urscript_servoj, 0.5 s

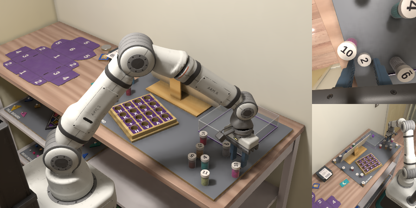R joints 42 34 96 0 51 -32, 480 -374 45, -1 0 -100, 17 99 0, 35. Torso joints 434. Base. Camera -397 -885 996, 57 58 -58, 68 -73 -5
servoj([0.7282, 0.5933, 1.6683, -0.0003, 0.8871, -0.5598])
rq_move(173)
set_torso([0.434])
set_base([0.000, 0.000, 0.0000])

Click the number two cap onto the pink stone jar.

servoj([0.7279, 0.6176, 1.6848, -0.0002, 0.8458, -0.5598])
set_base([0.000, 0.000, 0.0001])
